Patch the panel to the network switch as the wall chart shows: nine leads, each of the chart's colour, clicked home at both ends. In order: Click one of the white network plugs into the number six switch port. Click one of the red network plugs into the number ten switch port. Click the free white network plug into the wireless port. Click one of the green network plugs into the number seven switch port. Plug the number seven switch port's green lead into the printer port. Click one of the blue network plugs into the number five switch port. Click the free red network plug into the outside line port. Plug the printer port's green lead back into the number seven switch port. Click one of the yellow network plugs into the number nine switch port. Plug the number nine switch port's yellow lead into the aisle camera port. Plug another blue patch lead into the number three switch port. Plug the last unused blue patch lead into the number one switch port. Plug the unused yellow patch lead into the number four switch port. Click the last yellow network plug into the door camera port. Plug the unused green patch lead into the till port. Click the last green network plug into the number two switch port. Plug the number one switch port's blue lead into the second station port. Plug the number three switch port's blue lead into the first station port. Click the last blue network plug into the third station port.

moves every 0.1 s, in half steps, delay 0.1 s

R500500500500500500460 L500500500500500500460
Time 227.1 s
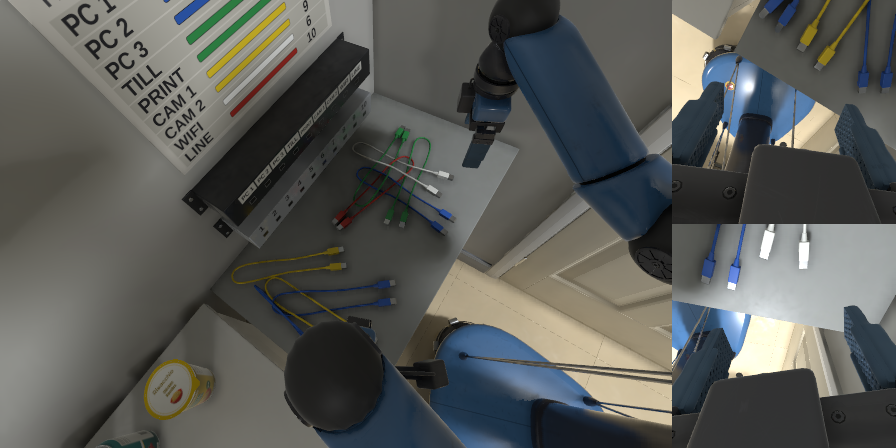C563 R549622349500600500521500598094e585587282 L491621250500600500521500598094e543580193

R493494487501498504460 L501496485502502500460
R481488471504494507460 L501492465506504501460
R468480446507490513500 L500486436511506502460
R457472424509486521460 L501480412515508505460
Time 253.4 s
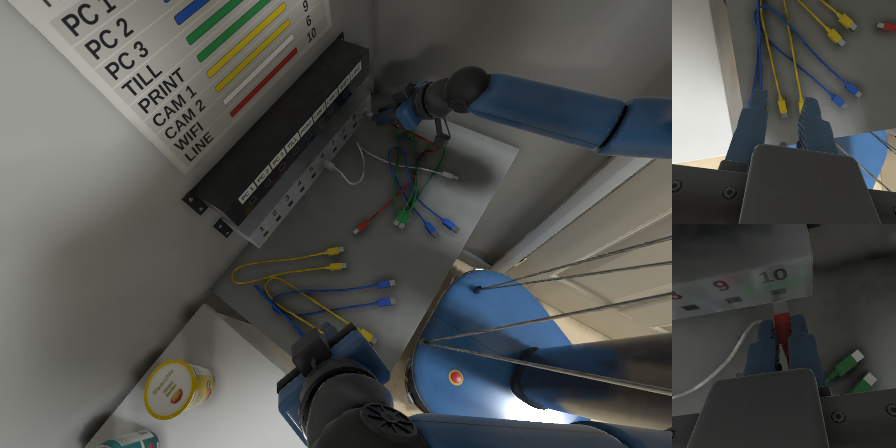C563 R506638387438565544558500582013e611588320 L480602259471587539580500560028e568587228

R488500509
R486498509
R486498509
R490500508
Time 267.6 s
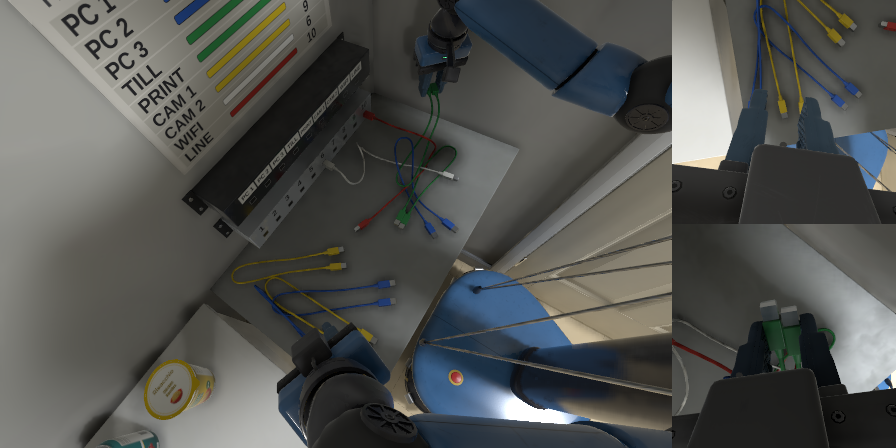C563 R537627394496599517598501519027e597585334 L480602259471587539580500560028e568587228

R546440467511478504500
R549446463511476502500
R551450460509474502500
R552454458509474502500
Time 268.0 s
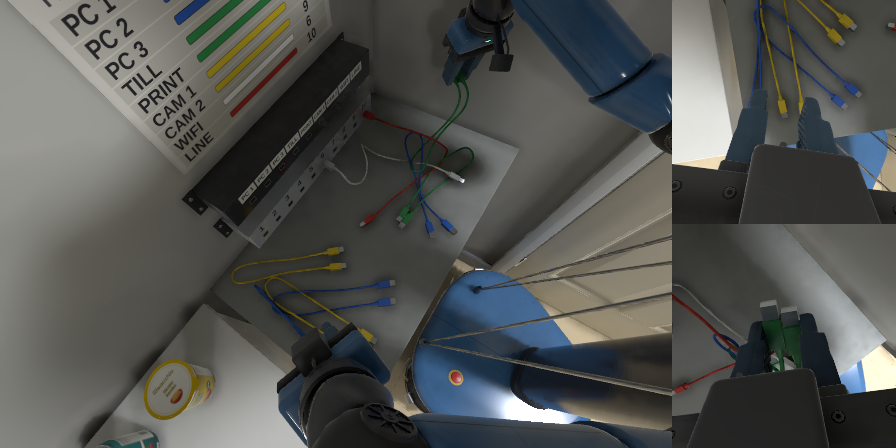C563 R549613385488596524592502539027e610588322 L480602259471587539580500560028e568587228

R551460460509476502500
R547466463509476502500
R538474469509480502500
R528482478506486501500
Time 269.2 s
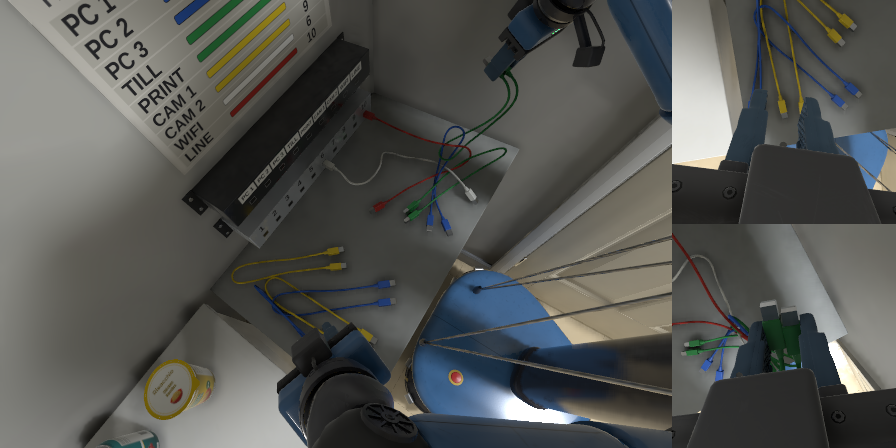C563 R561604376480594529582500557027e623587311 L480602259471587539580500560028e568587228

hold
hold
hold
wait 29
R492498508500504500500
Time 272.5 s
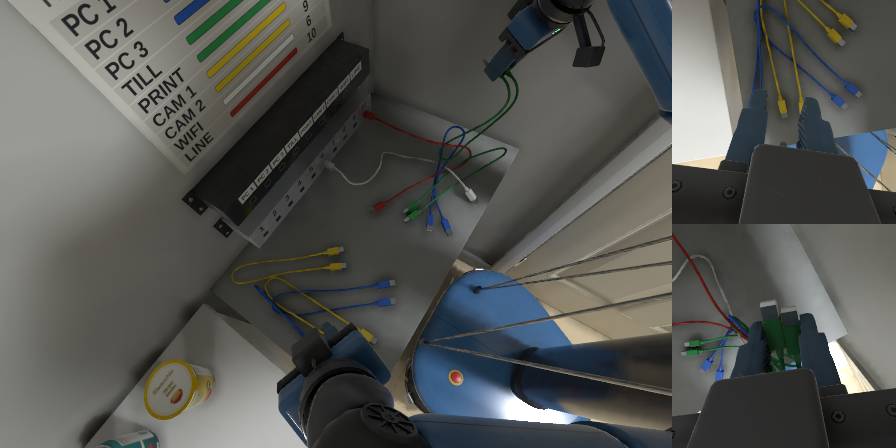C563 R561604376480594529582500557027e623587311 L480602259471587539580500560028e568587228

R482496520500510500500
R470492531500516500500
R461492539502520502500
R456490544504522501500
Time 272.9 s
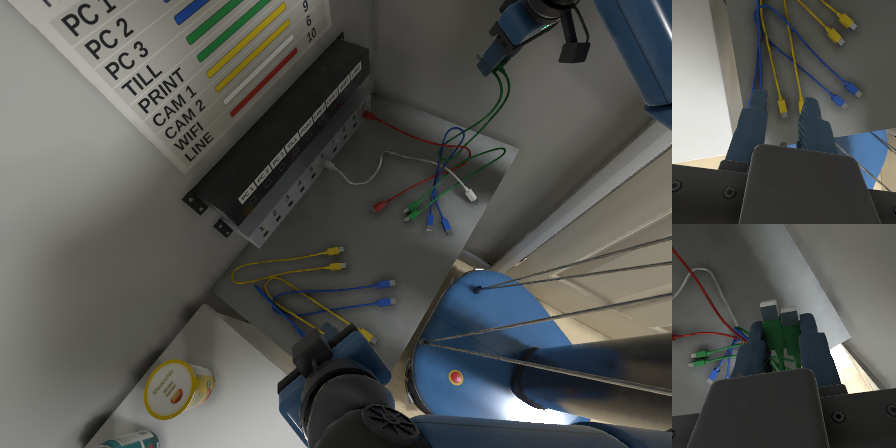C563 R557603380483594530586500551027e618588315 L480602259471587539580500560028e568587228

R455488545504522501500
R455486545504524501500
R452484543505524503500
R452482541507522503500
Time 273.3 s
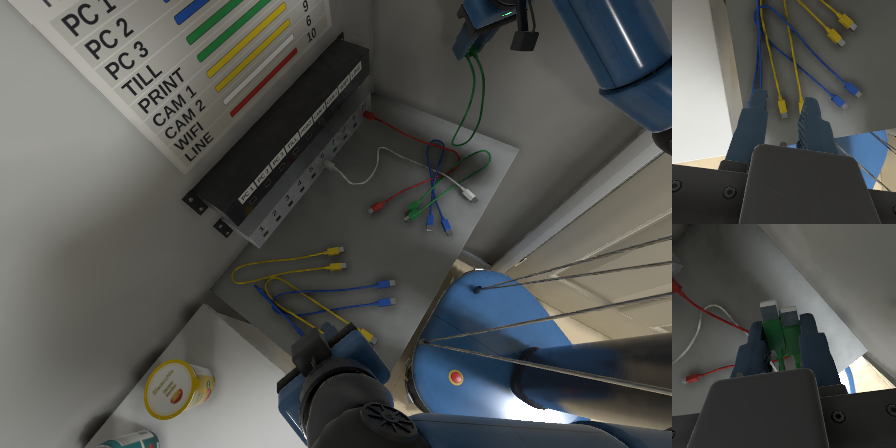C563 R547601390488593535594499535027e607587325 L480602259471587538580500560028e568587228

R452480541509522504500
R451474539511520504500
R455470537511518502500
R458466534509516502500
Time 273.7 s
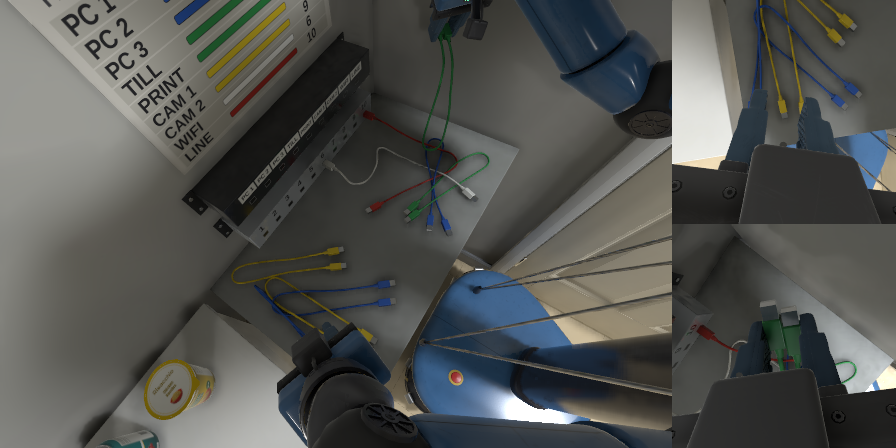C563 R536597399492590543598500519027e596585333 L480602259471587538580500560028e568587228

R463462529509512502500
R472466521507508503500
R480476513504504501500
R491488506
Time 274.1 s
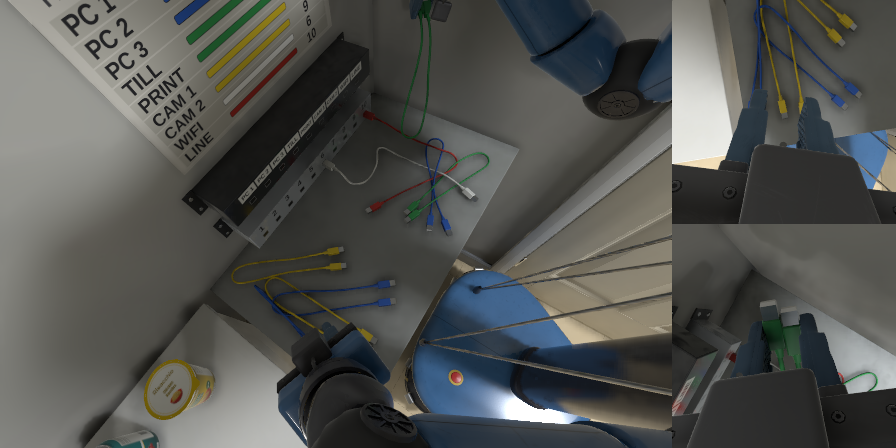C563 R528590405496587549600500509027e586581338 L480602259471587538580500560028e568587228

R498494502
hold
hold
hold
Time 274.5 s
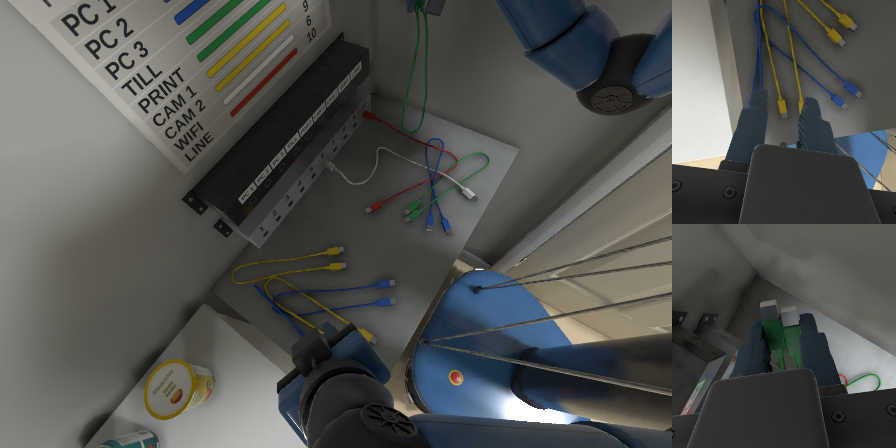C563 R527588406496587550600500508027e585580339 L480602259471587539580500560028e568587228

hold
hold
R502500498500498500500
R508502492498488498500
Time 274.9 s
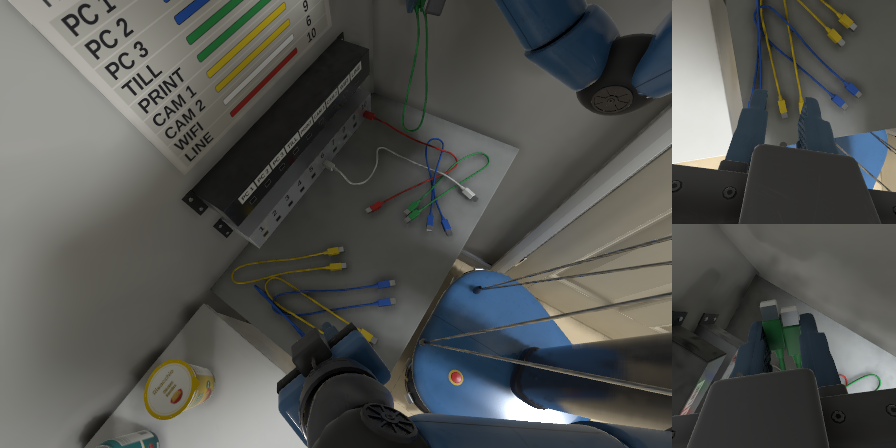C563 R527588406496587550600500509027e585580339 L480602259471587539580500560028e568587228

R517506482493476497500
R528514471491462496500
R539520463489452494500
R548528457489446494500
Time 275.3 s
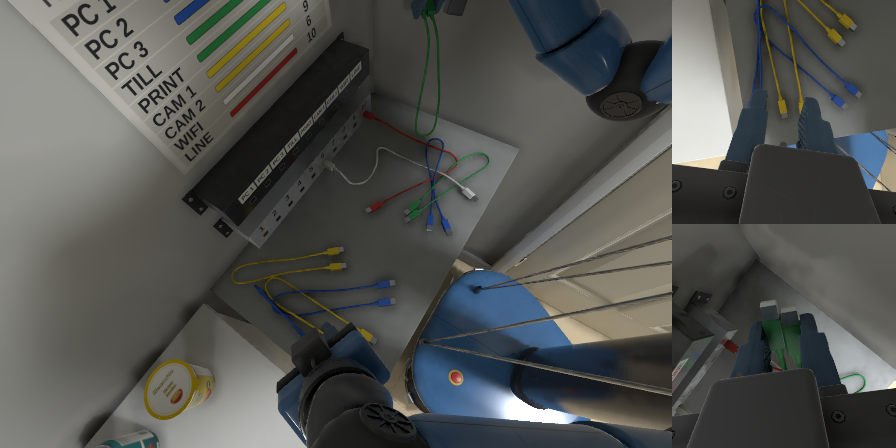C563 R530590402489589545597499526027e590583337 L480602259471588539580500560028e568587228

R553534452489444494500
R553542452490450494500
R552550456490458494500
R541562464488468492500
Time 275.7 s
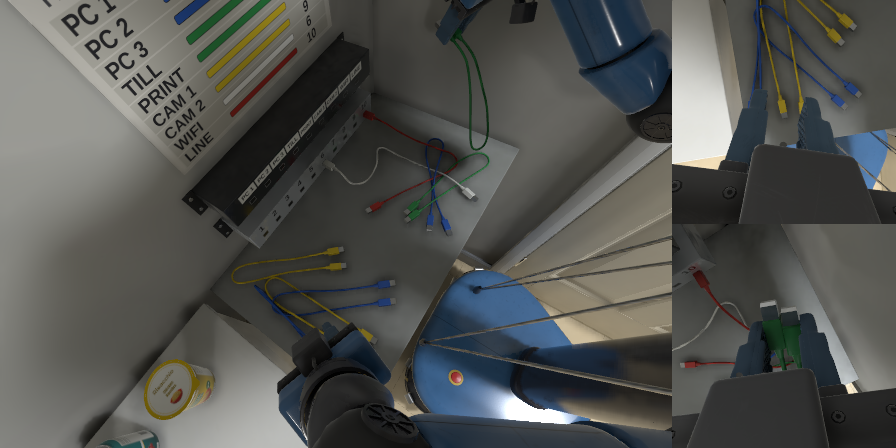C563 R541597392478593530578498562027e603587329 L480602259471587539580500560028e568587228

R529574473488474490500
R512580487490482490500
R496582501490490490500
R486582509492496490500
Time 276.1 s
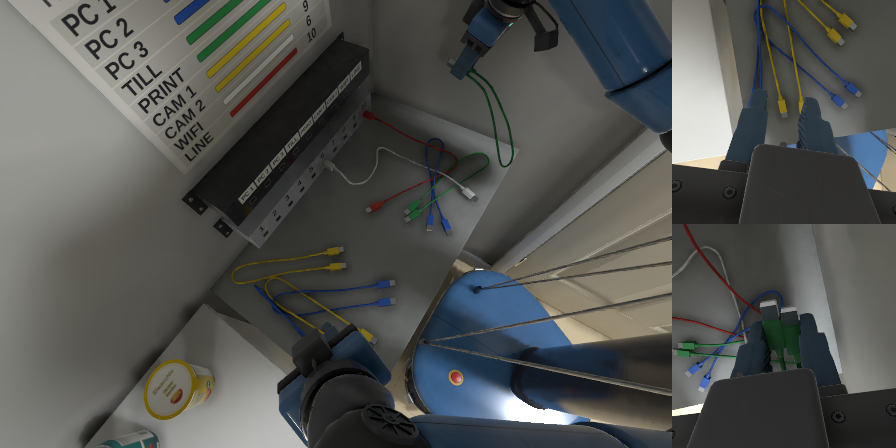C563 R548613387479596518564500577027e611588323 L480602259471587539580500560028e568587228

R479578515492498492500
R473574518492500492500
R470572521494500491500
R466570524494500491500
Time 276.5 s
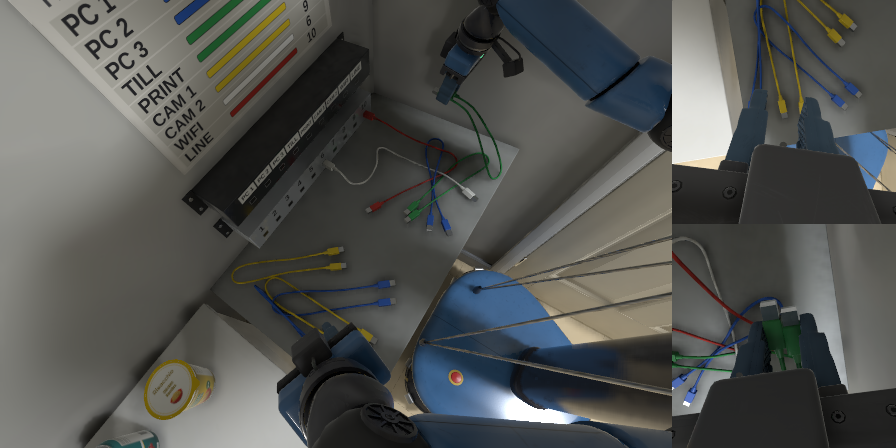C563 R544631389486598510562501578027e607587327 L480602259471587539580500560028e568587228

R465568526494500491500
R461566529494500493500
R457562530494500493500
R459558527494500493500
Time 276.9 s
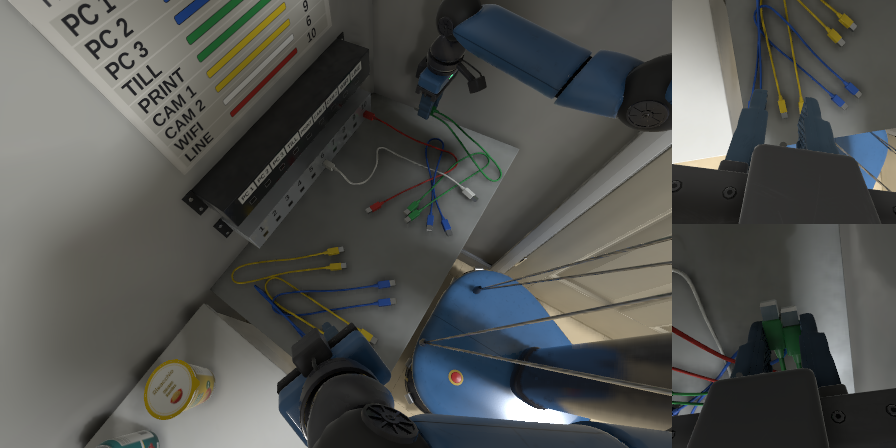C563 R534648396493600505562500578027e594583339 L480602259471587539580500560028e568587228

R465554526497500495500
R474546520
R482534512500500498500
R487526507
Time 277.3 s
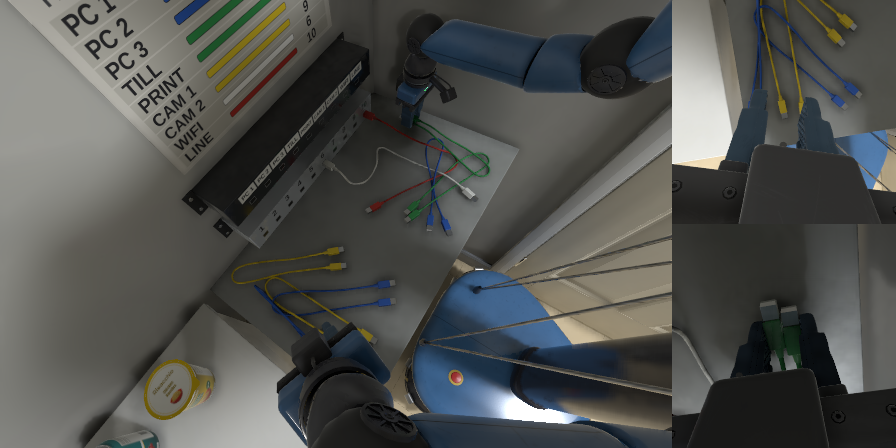C563 R528659401497600502562500578027e586579346 L480602259471588538580500560028e568587228

R491520506
R497510503
hold
hold
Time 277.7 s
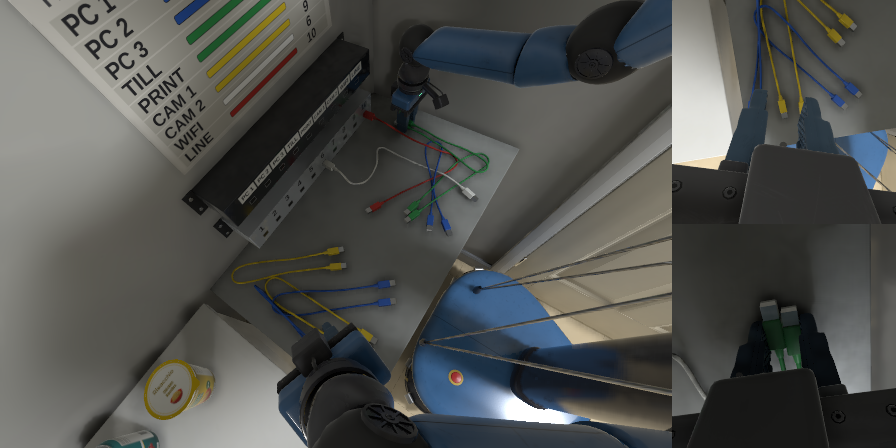C563 R526664402498600502562500578027e582576350 L480602259471587539580500560028e568587228

hold
hold
R500500500500500500513
hold
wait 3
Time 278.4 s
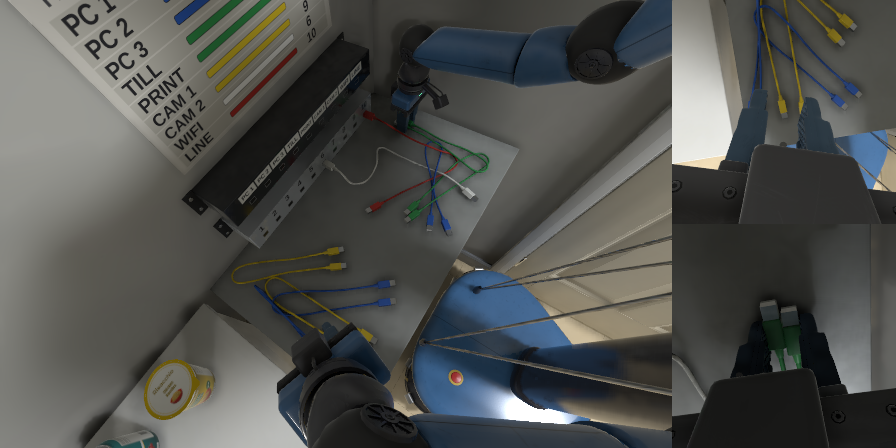C563 R526664402497600502562500578027e582576350 L480602259471587539580500560028e568587228

hold
R500496500
R502484500
R502466500
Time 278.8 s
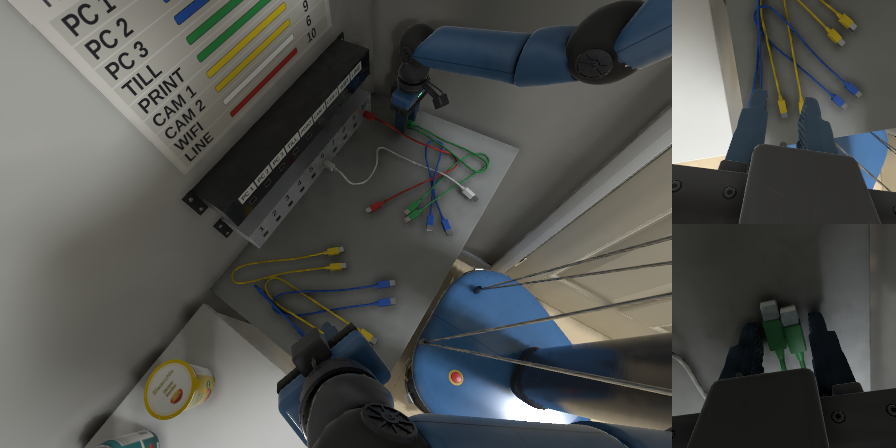C563 R526663402497600502562500578040e582576349 L480602259471587539580500560028e568587228

R500444500
R502428498
R510412490499498504500
R520402477500494508488
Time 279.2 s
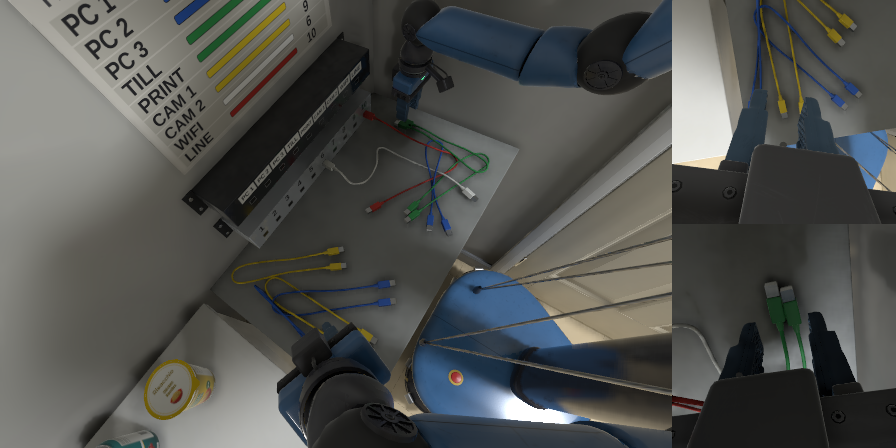C563 R527647401496600502562501579040e587579345 L480602259471588538580500560028e568587228

R535408464503490516500
R549418450505486521500
R559424440507484523500
R560424438509482523500
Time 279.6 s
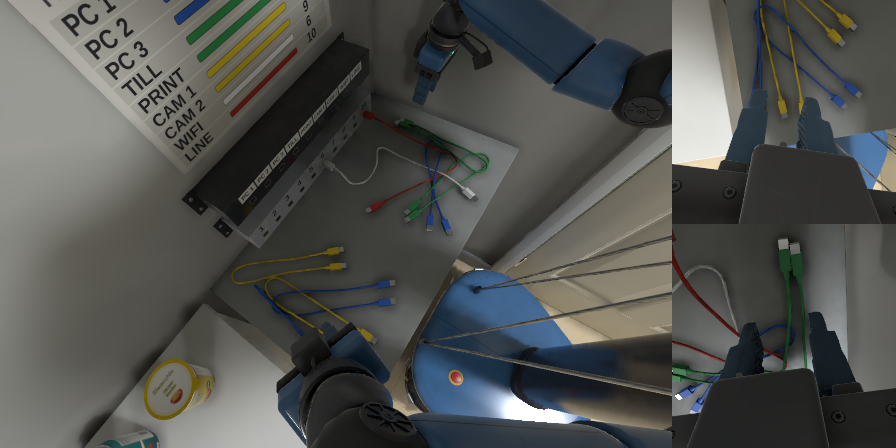C563 R535630393483598505555505584038e597585336 L480602259471588539580500560028e568587228

R562424437511478522500
R562426437513478524500
R558430438515480521500
R555436443514480519500
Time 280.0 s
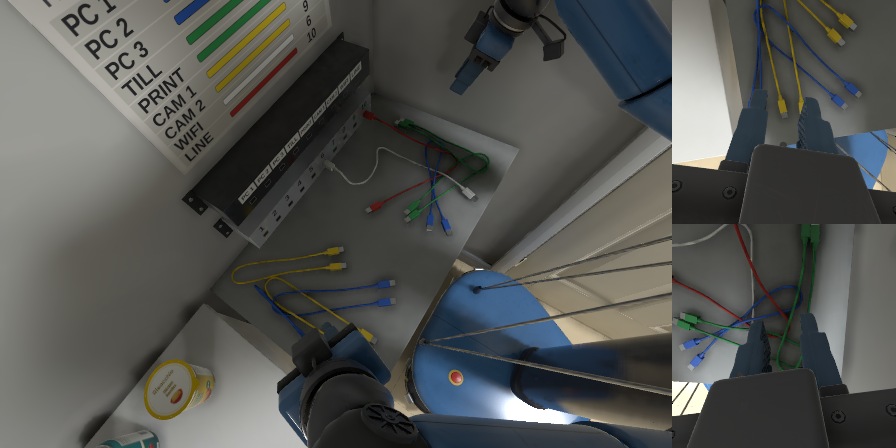C563 R548613379465593510540505591028e614588319 L480602259471587539580500560028e568587228

R545448455514482515500
R534462466511488512500
R517480482506494507500
R505494495
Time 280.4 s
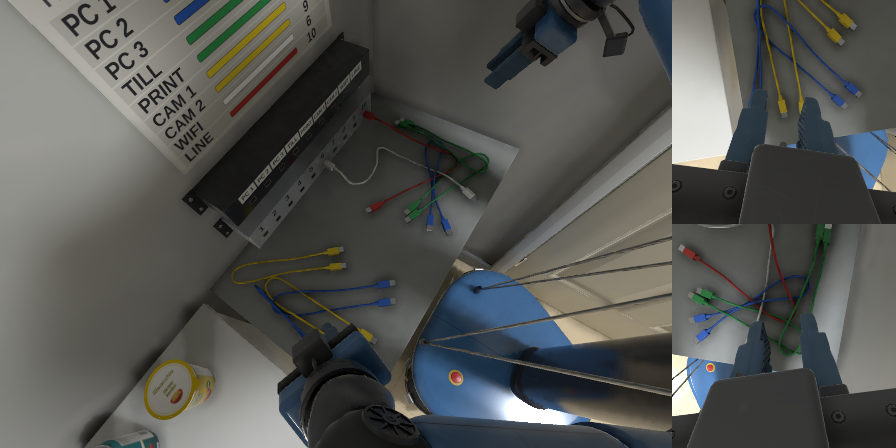C563 R557603370454588514530500596028e625587304 L480602259471587539580500560028e568587228

hold
hold
R496510491499486496500
R493522477498472492500
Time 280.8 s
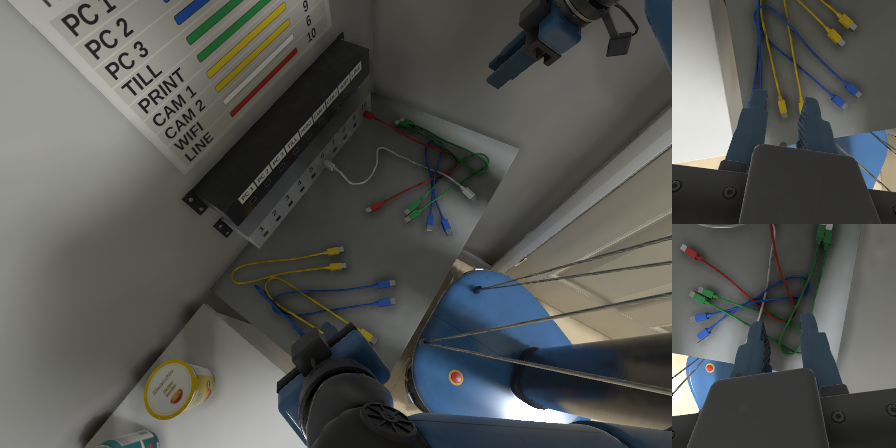C563 R557603369454588512525500597028e625586303 L480602259471587538580500560028e568587228

R490534465498458490500
R489544457498444490500
R485550452498436490500
R485552448496434493500
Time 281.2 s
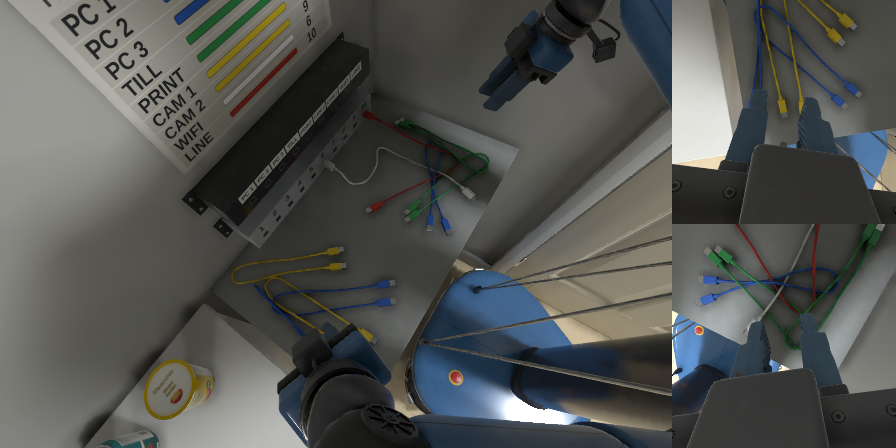C563 R555611362458591496492501600028e625587305 L480602259471587539580500560028e568587228

R485552448495432495500
R485552450493432497500
R485554450492432500500
R485554450492432502500
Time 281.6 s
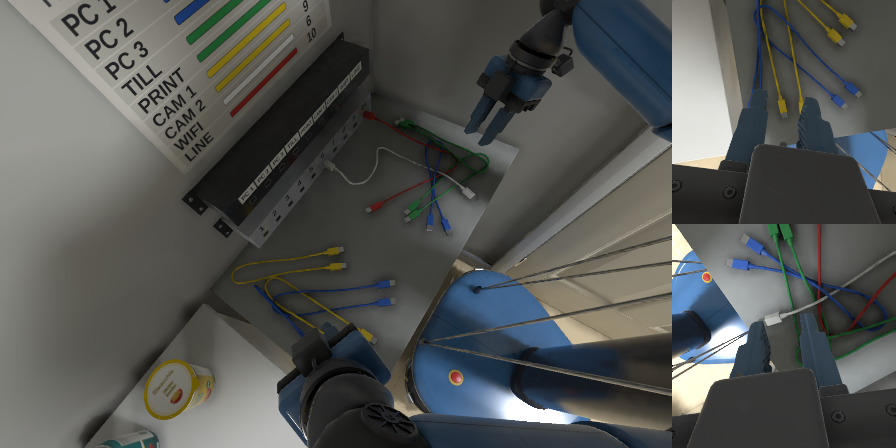C563 R551625349471591471438506579028e622587310 L480602259471587539580500560028e568587228

R485554450489434505500
R483554452487434507500
R481556453486434509500
R480558455484436510500
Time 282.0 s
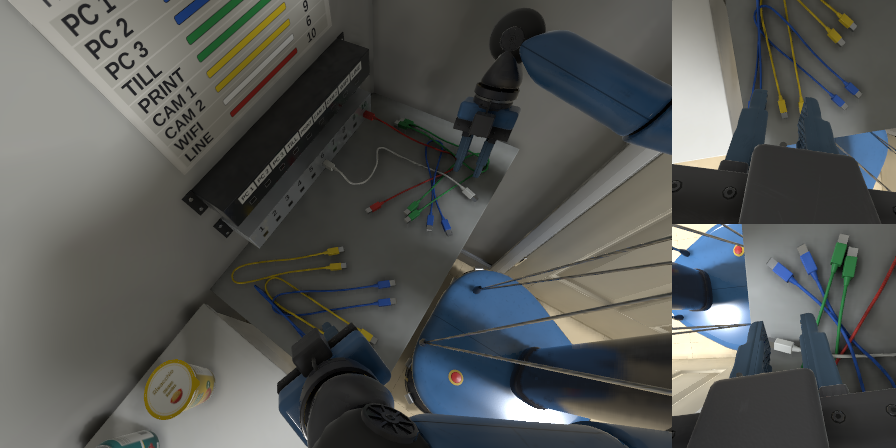C563 R547637338487586451408508538028e617588317 L480602259471587538580500560028e568587228

R478560458482438512500
R476558464483444514500
R475552479484460512500
R478540493489476506500
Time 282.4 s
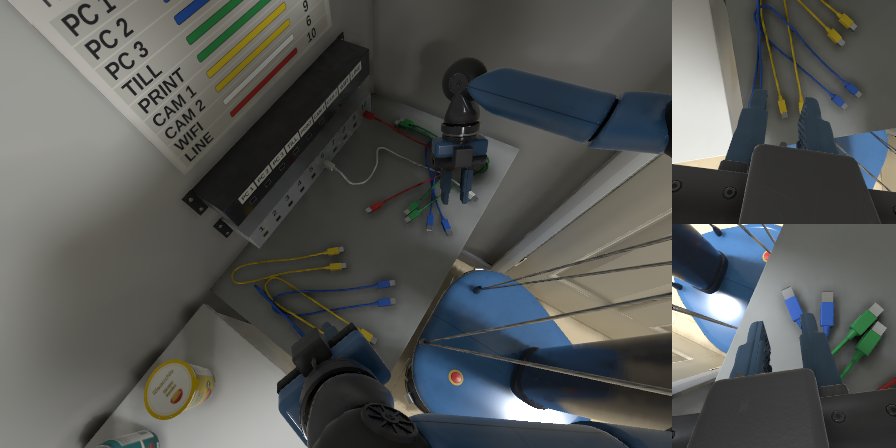C563 R543649331502579439400502500028e609588322 L480602259471587538580500560028e568587228

R489522498497488503500
hold
hold
hold
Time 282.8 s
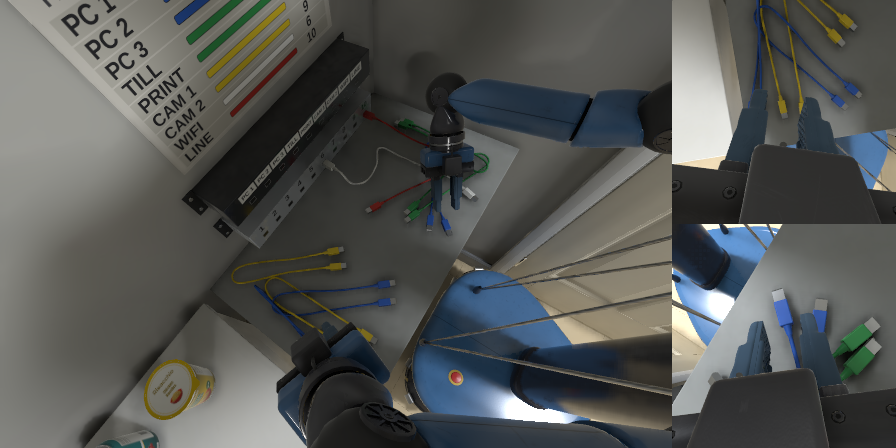C563 R541653330505577437400500491028e603587326 L480602259471587539580500560028e568587228

R500510492500494500500
R500520484498488500500
R500526482498486500500
R500530482498488500500
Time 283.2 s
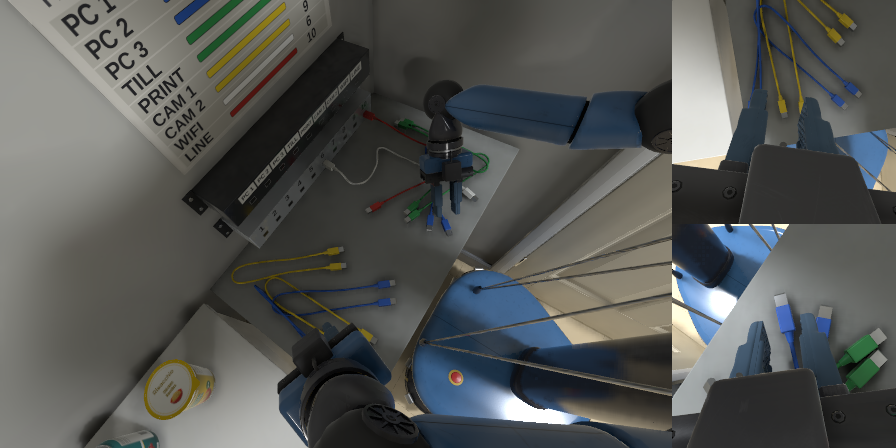C563 R541656328509577437401500486028e602587326 L480602259471587539580500560028e568587228

R501528485498492500500
R502522491500496500500
R505520493502498500473
R503520493502500498500
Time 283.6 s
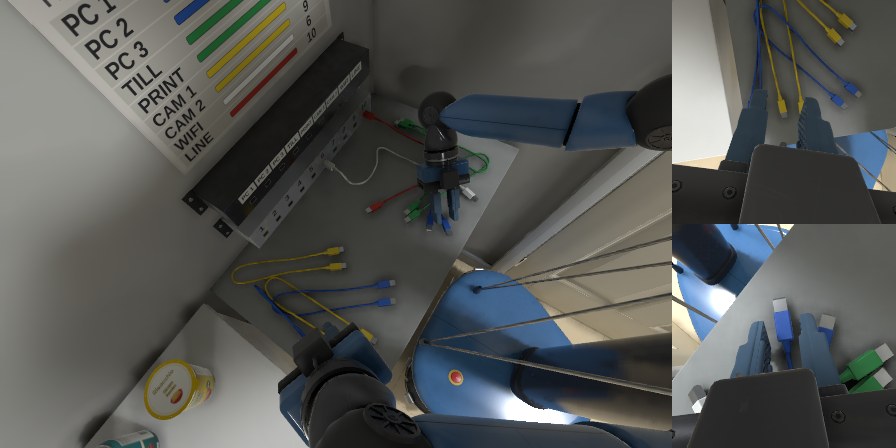C563 R541659326511576436402498480027e599586327 L481602259470587539580500560028e568587228

hold
R501518496
hold
hold
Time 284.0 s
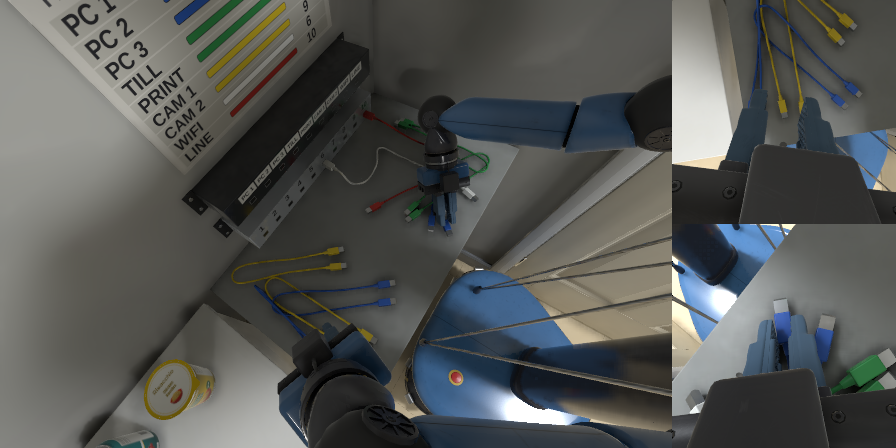C563 R541660326513576436402500480013e599586327 L480602259471587539580500560028e568587228

hold
hold
hold
R495492495502502500500
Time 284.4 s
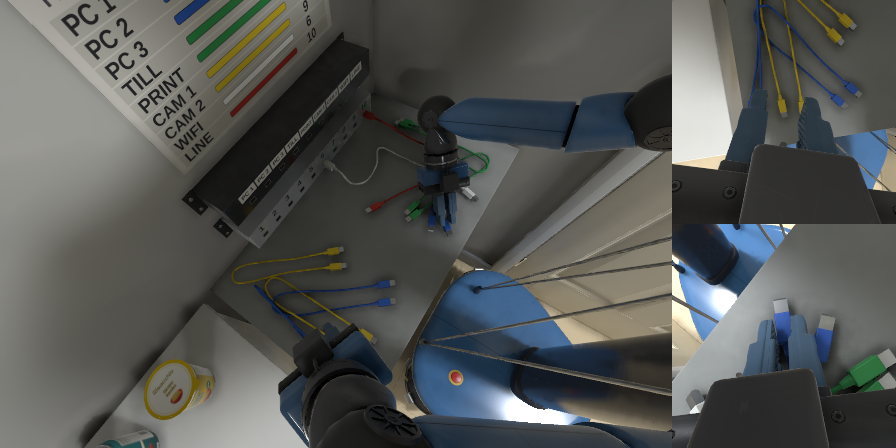C563 R541660325513576436402500480013e598586327 L480602259471587539580500560028e568587228

R490478490504508501500
R478468476508518500500
R467470460510530500500
R452478451512540499500
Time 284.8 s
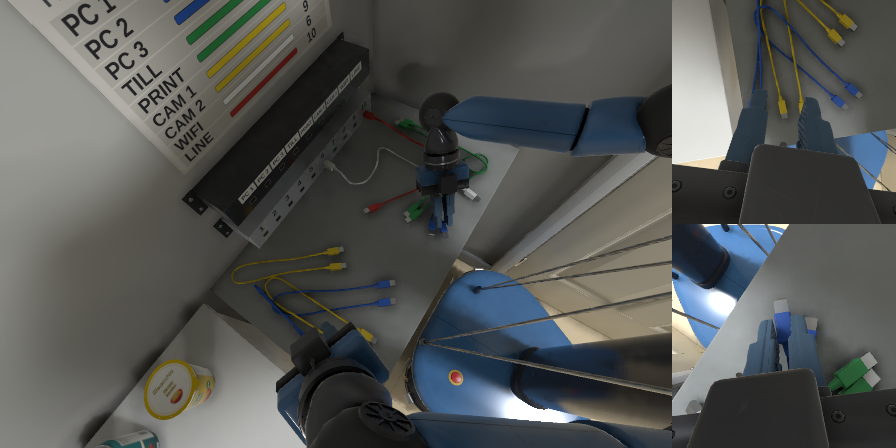C563 R537656322507579440401501490013e602587325 L480602259471588538580500561028e568587228

R441486447513546501500
R432492451510548500500
R425498457506548501500
R417498469504550501500
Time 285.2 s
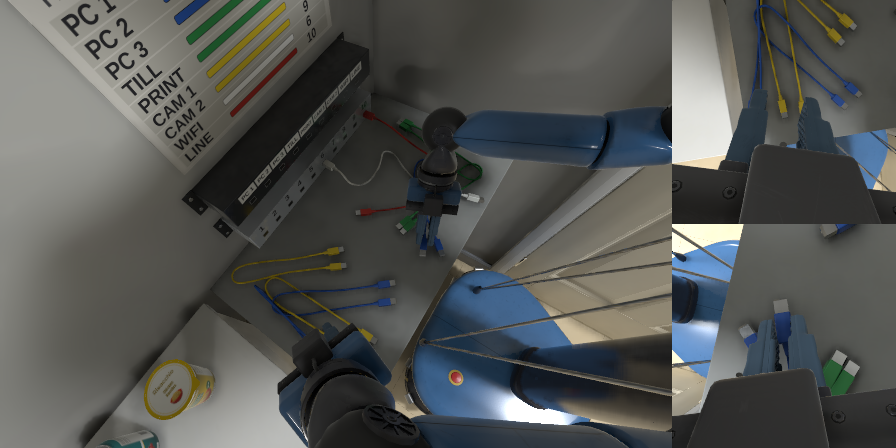C563 R522653310486585449404501528013e606588320 L480602259471587539580500560028e568587228

R416498482502552502500
R416498498500552502500
R417496514500550502500
R429494524500544500500
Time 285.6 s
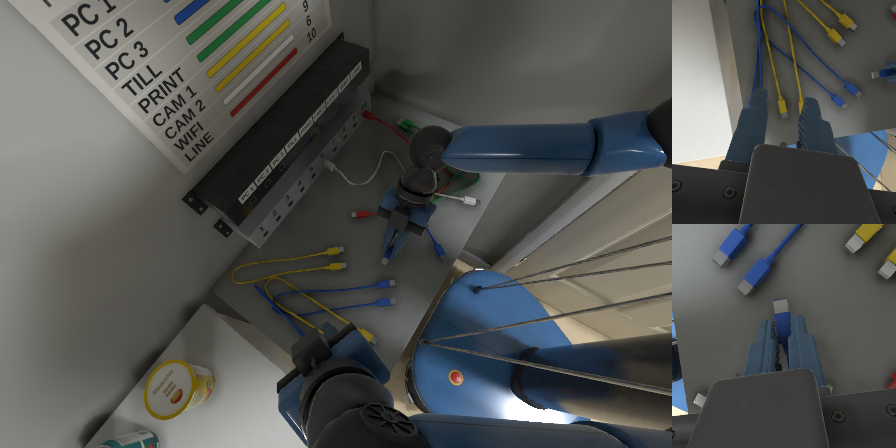C563 R506653308469585457419500559013e603587320 L480602259471587538580500560028e568587228

R443492529500538500500
R457494528500532502500
R472494521500524502500
R486496511500512502500
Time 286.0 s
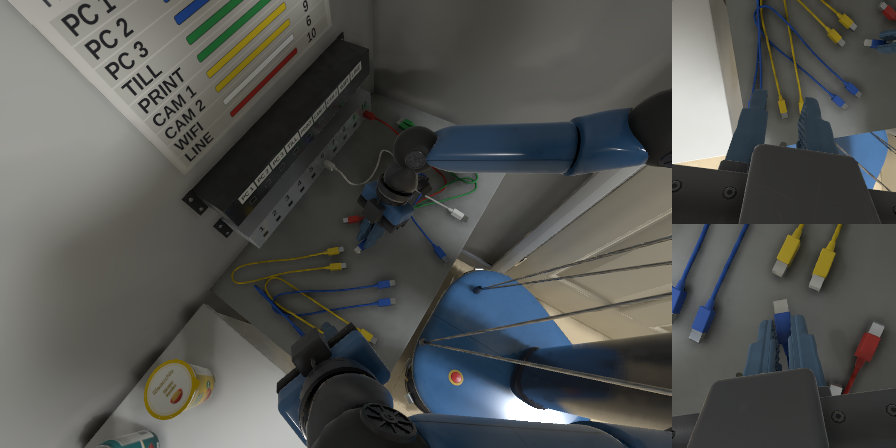C563 R495652313459585467438500578013e597586321 L480602259471588539580500560028e568587228

R495496503
hold
hold
hold
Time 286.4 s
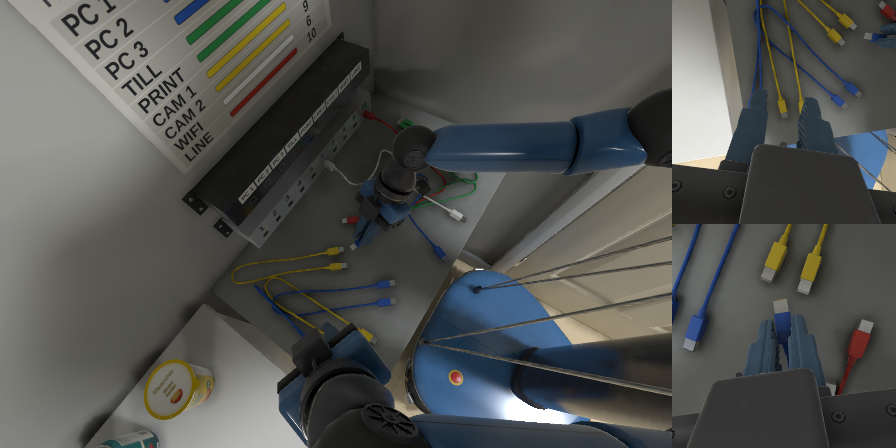C563 R493651314457585468440500580013e596586321 L480602259471587539580500560028e568587228

hold
hold
hold
hold
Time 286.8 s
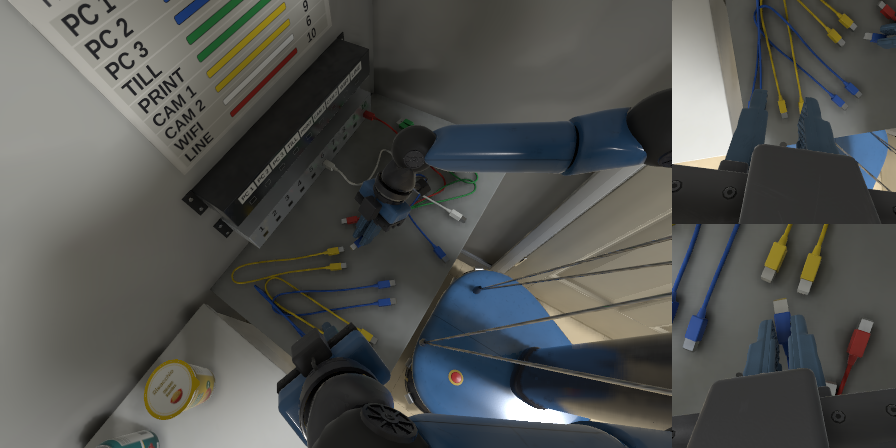C563 R493651314457585468440500580013e596586321 L480602259471587539580500560028e568587228

R510504492500490500500
R520506481498476500500
R534510470496462501500
R545510463496452501500
